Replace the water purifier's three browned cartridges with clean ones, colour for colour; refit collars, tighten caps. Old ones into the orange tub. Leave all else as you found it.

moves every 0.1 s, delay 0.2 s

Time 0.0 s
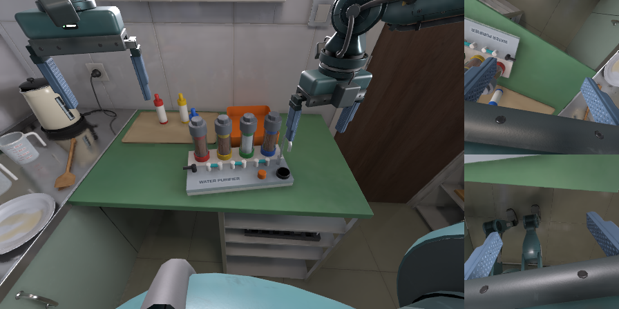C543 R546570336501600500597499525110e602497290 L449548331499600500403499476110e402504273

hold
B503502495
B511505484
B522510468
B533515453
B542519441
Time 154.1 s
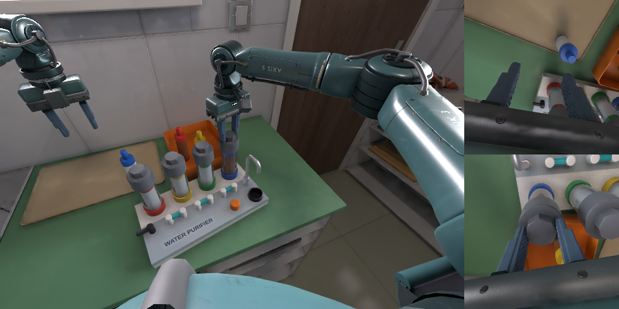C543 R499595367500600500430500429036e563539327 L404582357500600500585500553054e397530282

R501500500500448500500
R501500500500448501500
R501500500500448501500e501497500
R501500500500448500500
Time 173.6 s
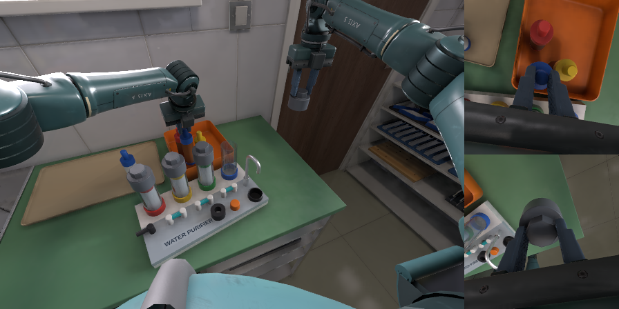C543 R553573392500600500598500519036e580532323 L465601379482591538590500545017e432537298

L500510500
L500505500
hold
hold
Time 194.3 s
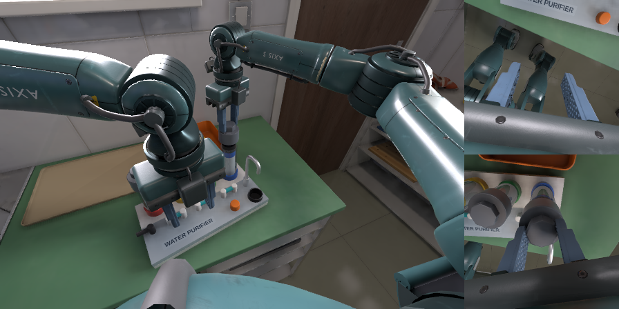C543 R499587367500600500567501574036e562538327 L485583296500600500585500553054e411515285

R500516501
R500513500
R500511500
R500510500
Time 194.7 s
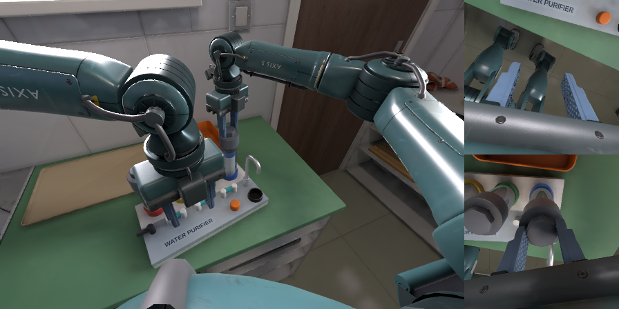C543 R499592367500600500567499574036e562541327 L485583296500600500585500553054e411515285

hold
hold
hold
R500503501500523500500
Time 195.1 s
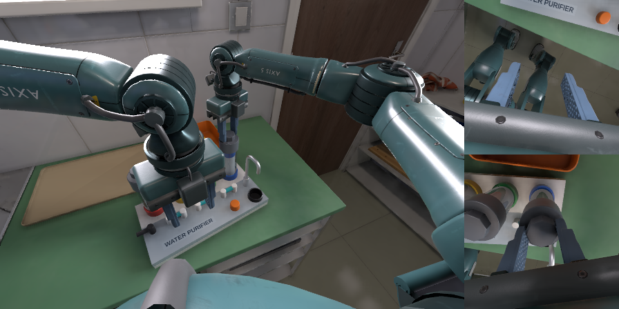C543 R499595367500600500567500574036e562543328 L485583296500600500585500553054e411515286

R500503501500546500500
R500503501500555500500
R500503500500556500500
R500503500500556500500e500497500
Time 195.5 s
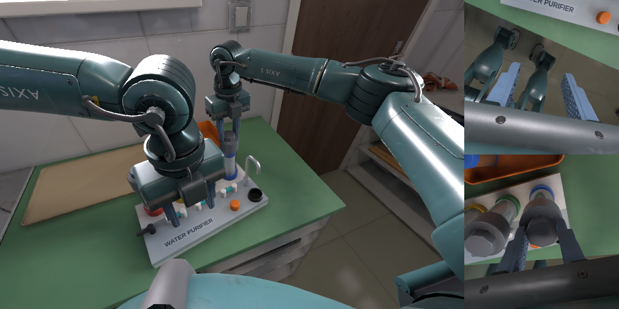C543 R499595367500600500592500540036e562543328 L485583296500600500585500553054e411515286

R500503500500556500500
R499503500500556500500
R499502500500556500500
R499502500500556500500
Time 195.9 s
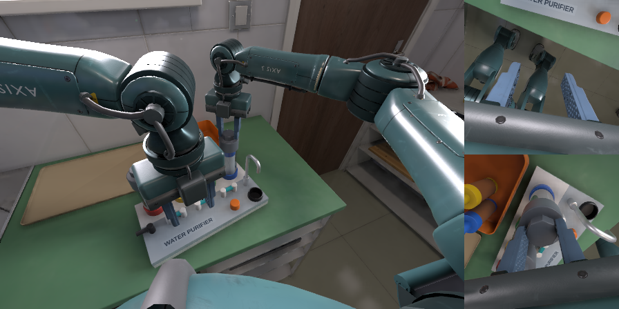C543 R499595367500600500592500460036e562541327 L485582296500600500585500553054e411515286

R499502501500557500500
R499502501500557500500
R499502501500556500500
R498502501500556501500
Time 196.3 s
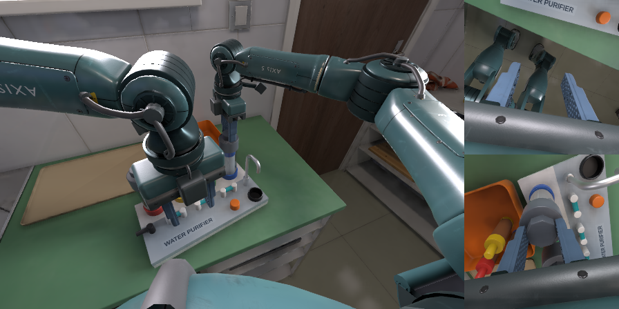C543 R499595367501600500532500405036e562541328 L485582296500600500585500553054e411515286

R498502501500556500500
R498502502500556500500
R498502502500556501500
R499502502500557501500
